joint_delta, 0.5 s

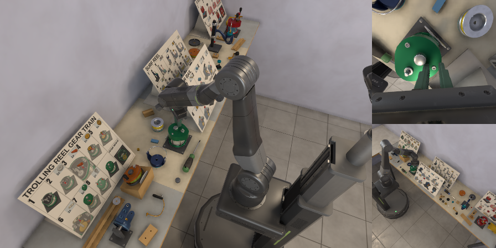R joints 13 29 94 0 58 118, 473 -160 916, 0 0 -100, 75 -66 0, 18. Torso joints 394. Base. Camera 151 523 1822, 24 -59 -77, -92 -38 0

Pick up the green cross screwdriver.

R500483488500530495496 B500500500
